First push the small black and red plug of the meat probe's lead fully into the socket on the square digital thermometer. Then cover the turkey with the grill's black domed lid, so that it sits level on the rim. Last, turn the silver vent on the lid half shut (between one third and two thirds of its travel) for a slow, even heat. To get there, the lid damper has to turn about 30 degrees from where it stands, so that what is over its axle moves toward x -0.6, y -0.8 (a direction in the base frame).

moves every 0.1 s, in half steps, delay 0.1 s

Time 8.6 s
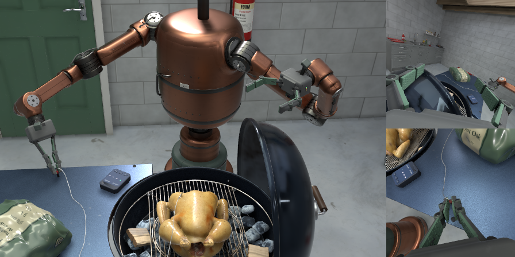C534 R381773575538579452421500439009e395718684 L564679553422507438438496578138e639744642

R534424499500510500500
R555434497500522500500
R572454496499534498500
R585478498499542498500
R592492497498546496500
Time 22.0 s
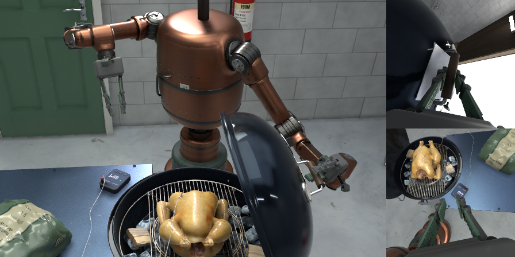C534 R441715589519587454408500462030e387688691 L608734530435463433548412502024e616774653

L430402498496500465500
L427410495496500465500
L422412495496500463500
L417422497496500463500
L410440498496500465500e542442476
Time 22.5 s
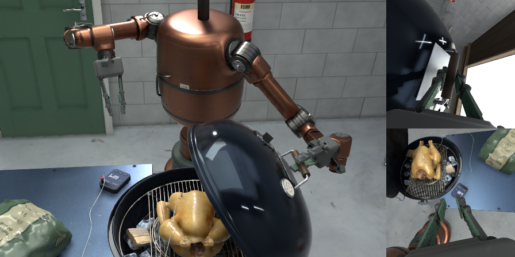C534 R441715590519587454408500462030e387688691 L593721527428483433524403499024e627764652

L409460498497500467500e536446477
L410474498496500469500e527454476
L411472500495502472500e528452473
L414484501496502474500e528450473
L420490500495500476500e526450474
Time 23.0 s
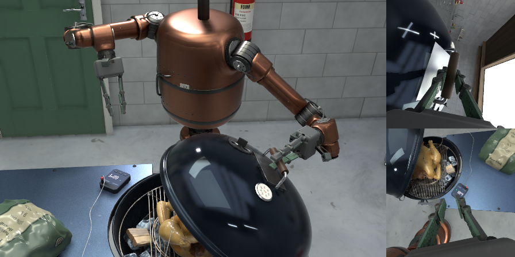C534 R441715590519587454408500462030e387688691 L574719525425503434499400497024e635753648

L426490498496500476500e527442470
L426490500496500476500e527432465
L429486501496500476500e525428462
L431484500495500478500e522424459
L435480499496500480500e519420458
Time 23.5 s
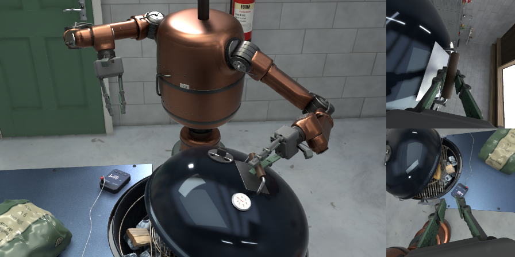C534 R441715590519587454408500462030e387688691 L558724523427518434481402495023e640742642

L436476498494500481500e516414455
L437468500492500481500e511410452
L438460502492502481500e507400449
L440448501494502479500
L442440502494502479500
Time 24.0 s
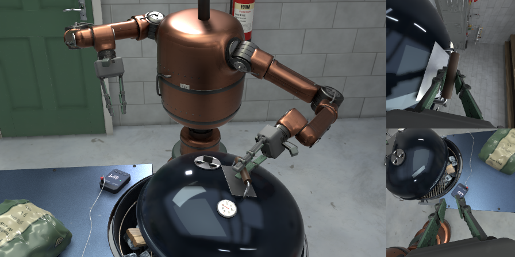C534 R441715589519587454408500462030e387688691 L547727522430529435467406492024e644726633

R498498505 L448436500494502481500
L448432500495502483500
L444426499495502487500
R500496506 L435426500495500489500
L430434503496500491500
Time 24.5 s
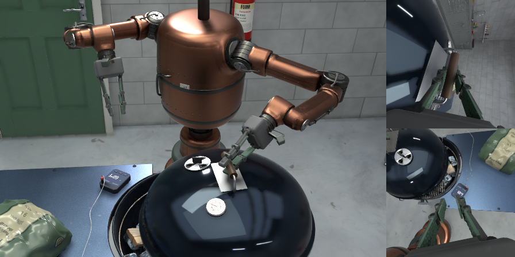C534 R441715589519587454408500462030e387688691 L536719520435539435454412493024e642703623

L424450499497500493500
L426446498496500495500
L426454498496500495500
L424456499496500495500
L424462499
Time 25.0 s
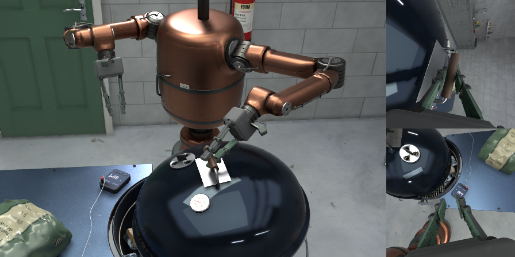C534 R441715589519587454408500462030e387688691 L522713519437543436449414492024e633683613

L433468499
L448472500
L466474501
L482476503
hold
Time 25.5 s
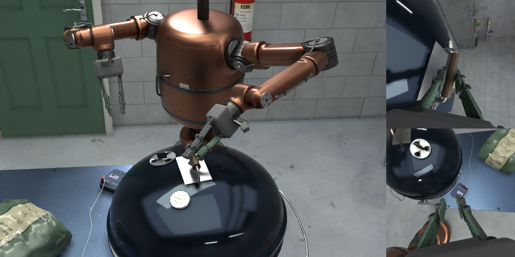C534 R440715590519587454408500462030e387688691 L509711517438544436448415492024e620663609

hold
L498476505
hold
hold
hold
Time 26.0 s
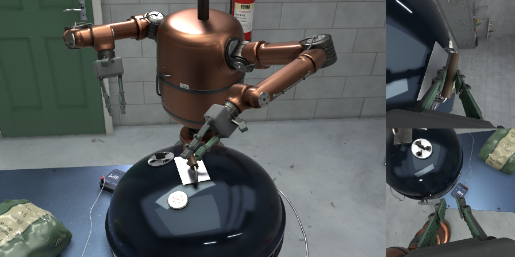C534 R441715590519587454408500462030e387688691 L508710517438545436447415492024e619661608

hold
L498488522
L498498533
L498508538
L498510533
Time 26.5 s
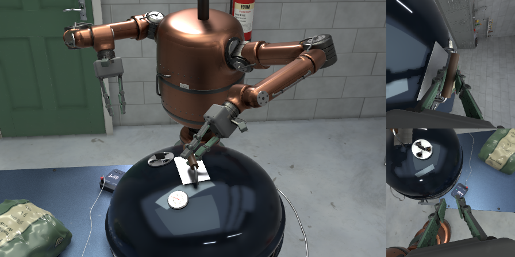C534 R440715590519587454408500462030e387688691 L508712518438544435448415492024e620662608

L501510523
L503510514
L509510507
L513508501
L515504500
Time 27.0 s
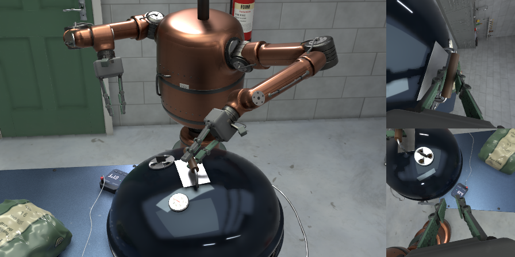C534 R440715590519587454408500462030e387688691 L508718521438544435448415492024e621664609

L516500498
L516496498
L518494497495500498500
L518494497
L518496497492502497500
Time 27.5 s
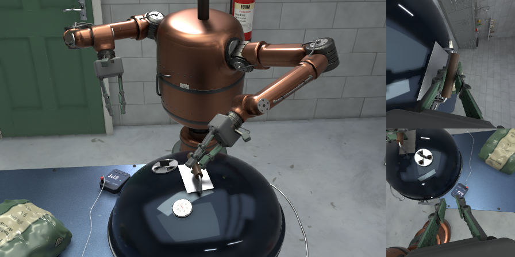C534 R441715590519587454408500462030e387688691 L512721520438545436448415491024e622666609

L518496497
L518500497
L516502496
L510504498
L504506500
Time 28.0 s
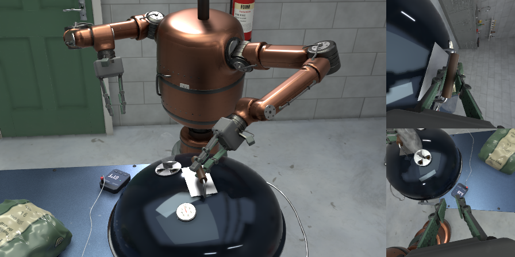C534 R441715590519587454408500462030e387688691 L515724519438545436448415490024e624668609

L503510503
L502510504
hold
hold
hold
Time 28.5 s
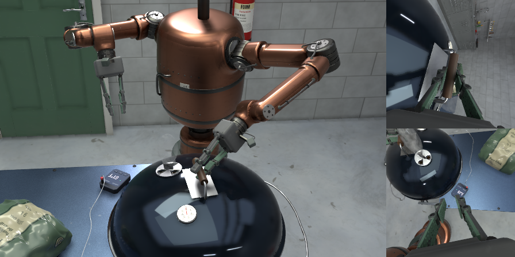C534 R441715590519587454408500462030e387688691 L515725518438543435449414492024e623667609

hold
L501518502497504497518
hold
hold
hold
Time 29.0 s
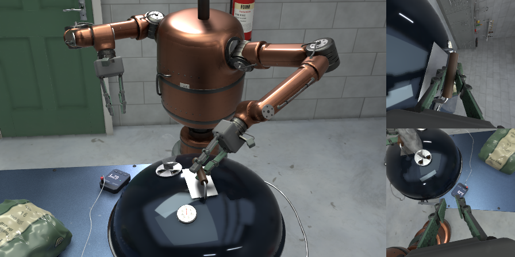C534 R441715590519587454408500462030e387688691 L515726518437543435449414493030e622666609

L505508502
hold
L501504502
L501498502
L501492502
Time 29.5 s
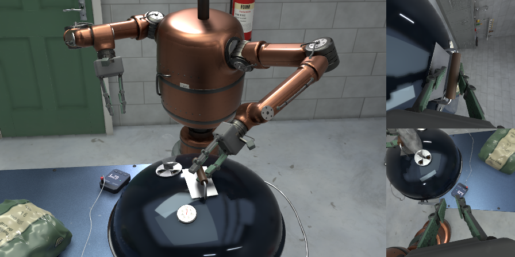C534 R441715590519587454408500462030e387688691 L515728518437543435448415494041e622666609

L501486502
L502482504
L512478513
L524474527
L540464546e579626539
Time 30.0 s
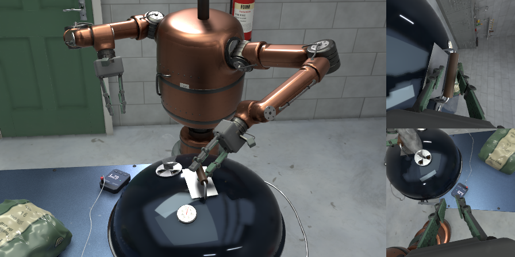C534 R440715590519587454408500462030e387688691 L516725519438544435448415494042e625669609

L551460557500500500500e576632549
L544466545e555616540
Le531594522
Le510582504
Re500498500 Le498580496
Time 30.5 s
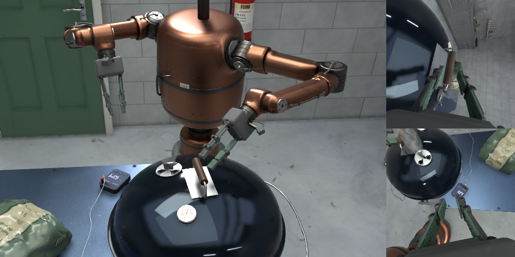C534 R441715590519587454408500462030e387688691 L523719527438544435448415493043e638693617

L501500502e490586491
Le488590492
Le484592492
Le477594490
Le469594489
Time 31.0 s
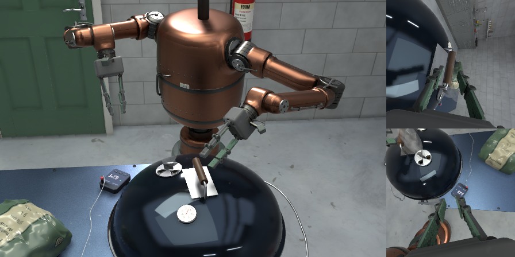C534 R441715590519587454408500462030e387688691 L524719527438544435448415494043e637710616

Le466594490
Le461592490
L500496506500500500488e460586492
L511486528e481562508
L519474557
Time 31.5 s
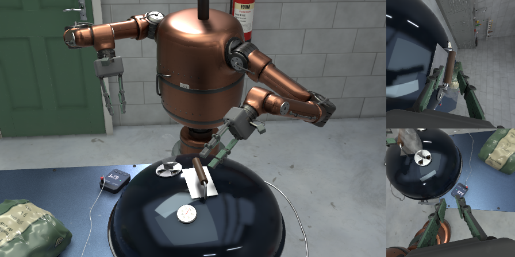C534 R441715590519587454408500462030e387688691 L524719528437543435448415494041e630728614

L506470588
L478478610
L446488617502498499500
L425496617504496498500
L415502604509492494500
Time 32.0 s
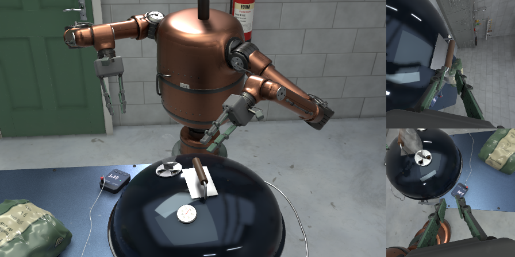C534 R441715590519587454408500462030e387688691 L522715544438543435448415493031e631732617

L416504586513486490500
L430504550520480485500e435374399
L447504519523474482500
L463504494525470481500e406400409
L471504482527468480500e392436415
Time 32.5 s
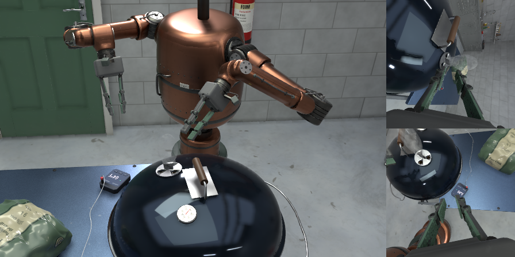C534 R440715590519587454408500462030e387688691 L506716559448553434443420480031e621714600

L472502475528468480500
L470502473528468480500e374464429
L466502475530468477500e372460436
L467502477528466478500e379456446
L467502477528466478500e380450456
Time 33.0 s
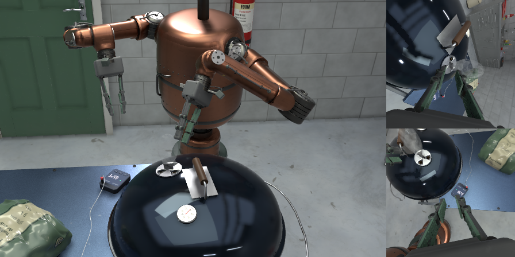C534 R441715590519587454408500462030e387688691 L501717554471572437441435452031e598704584

L466502475528466478500e391448465
L466502475528466478500e394448472
L466502475528466478500e394452478
L467502477528466480500e397446486
L467504477528466480500e406434493
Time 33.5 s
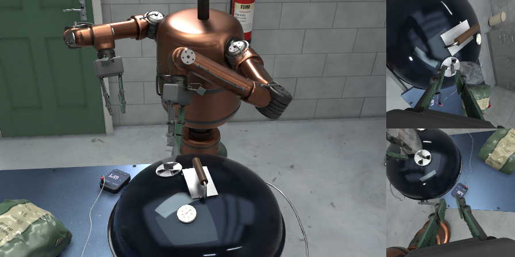C534 R440715590519587454408500462030e387688691 L494718548497586449447456428031e576694577

Re500500500 L468502474528466480500e409424500
Re500498500 L470502473528468478500e409422505
L470502475527468480500e409426511
L470502475525470481500e409434516
L476500479520474485500e420450515
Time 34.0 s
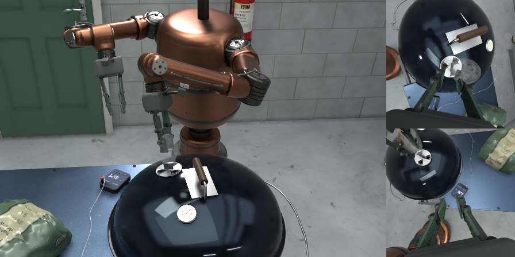C534 R440715590519587454408500462030e387688691 L487719543521593470461480410031e556680576

L483498485514480488500e435460516
L490498491508488493500e461474511
Le477480507
L497498497502496499500
Le498484505
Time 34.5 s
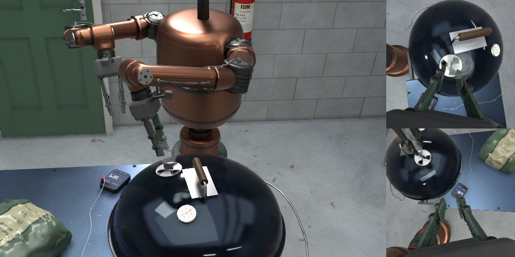C534 R440715590519587454408500462030e387688691 L484719540531594484472493404031e544672579

hold
hold
hold
hold
hold
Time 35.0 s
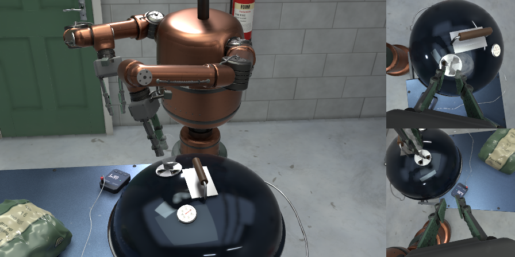C534 R440715590519587454408500462030e387688691 L483719540531594485473493404031e543670579

hold
hold
L503498501
hold
hold
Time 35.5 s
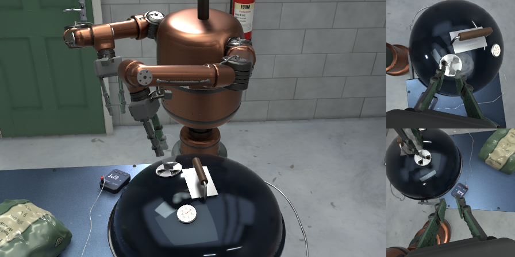C534 R440715590519587454408500462030e387688691 L484719540531594485473493404031e543670579

hold
L501502502
L504514500e506498500
L509528496500502500500e513496499
L513540495e514494498
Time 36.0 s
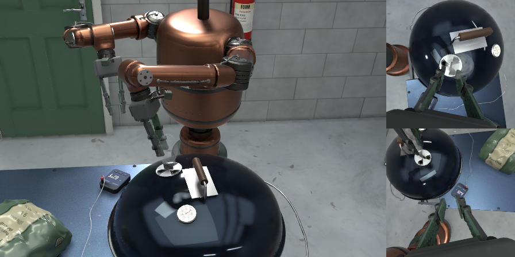C534 R440715590519587454408500462030e387688691 L484719540531594485473493404031e544670579

L514546492e519496499
L517548493e516502496
L517546493
L515542494
L513534495
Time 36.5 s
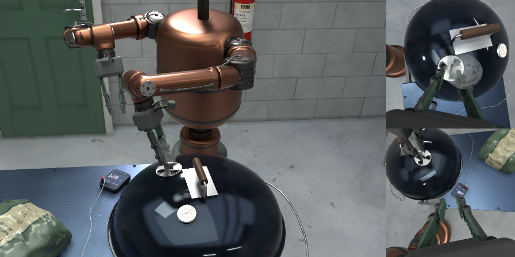C534 R440715590519587454408500462030e387688691 L487728538532594484472493404031e547670579

L509524496
hold
hold
hold
L501498502500500500470
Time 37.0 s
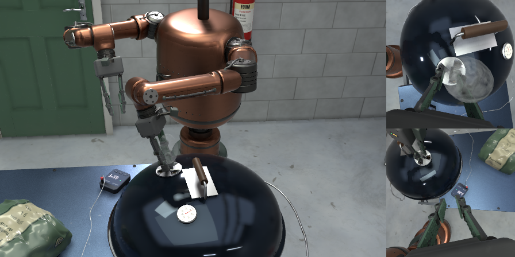C534 R440715590519587454408500462030e387688691 L488733538531594484472493404030e549672578

hold
hold
hold
hold
hold
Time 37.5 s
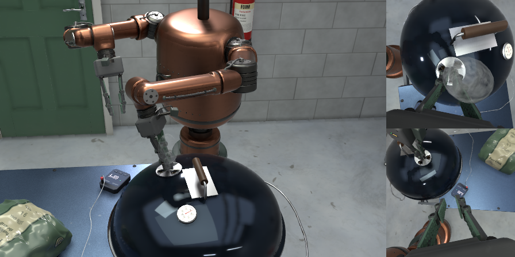C534 R440715590519587454408500462030e387688691 L488733538531594484472493404008e549672578

hold
hold
L499498503500502500500
L499498503501506497500
L500498504501514497500
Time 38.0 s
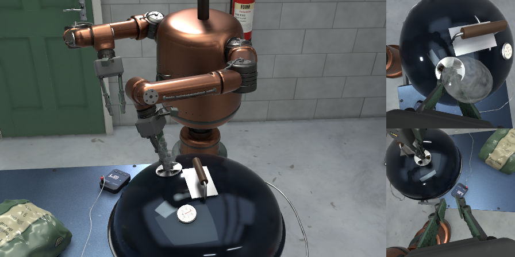C534 R440715590519587454408500462030e387688691 L488733537531594484473493404006e549672578

L500498504505524496500
L500498504507532495500
L500498504507538495500
L500498504509540494500
L500498504509542494500
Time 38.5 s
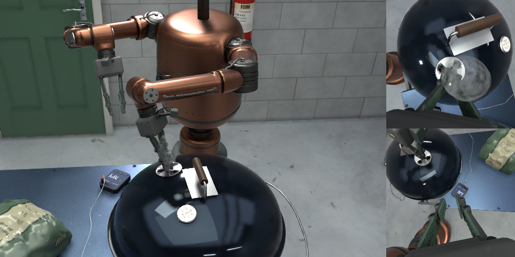C534 R441715590519587454408500462030e387688691 L488733537531593482459496409006e550672578

L500498504509542494500
L500498504509542494500
L500498504507540495500
L500498504507534495500
L500498504505526496500
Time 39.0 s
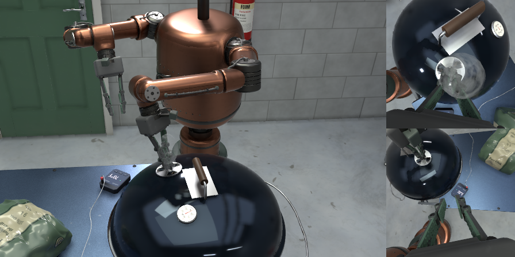C534 R440715590519587454408500462030e387688691 L489733538528593478436501423006e553671578

hold
hold
hold
hold
L499498503502502499529
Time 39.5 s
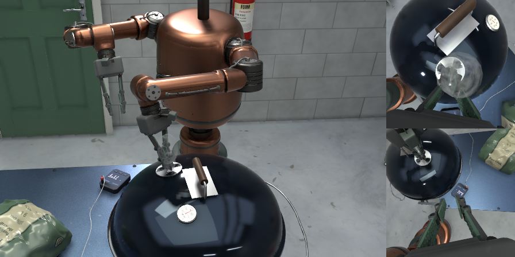C534 R440715590519587454408500462030e387688691 L489733538527593477428504431006e554671578

hold
hold
hold
hold
hold
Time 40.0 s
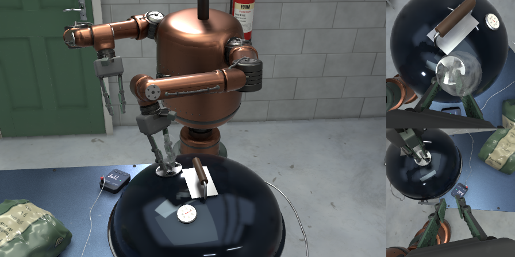C534 R440715590519587454408500462030e387688691 L488733538527594477428504431031e554671578

L501498502
L496484506
L493468509500500500525
L486446514
L482430518
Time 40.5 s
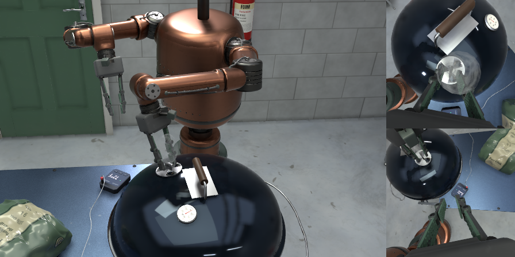C534 R441715590519587454408500462030e387688691 L488731538527594477428504431036e553670578

L478412520e475444519
L475398523e470426527
L477394522e471416534
L479398522e471420535
L483420516e478438531
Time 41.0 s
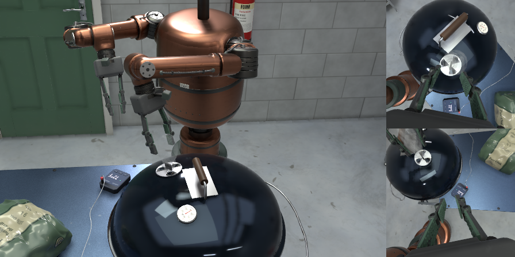C534 R440715590519587454408500462030e387688691 L484714542527594477427504431060e549660582

L487442512
L494466507
L497480503
hold
L498496501
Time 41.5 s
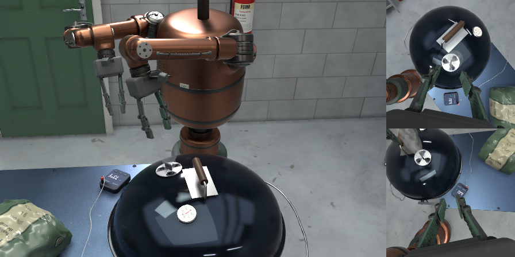C534 R440715590519587454408500462030e387688691 L481703544527594477428505431060e545651586

hold
hold
L501498502
hold
hold
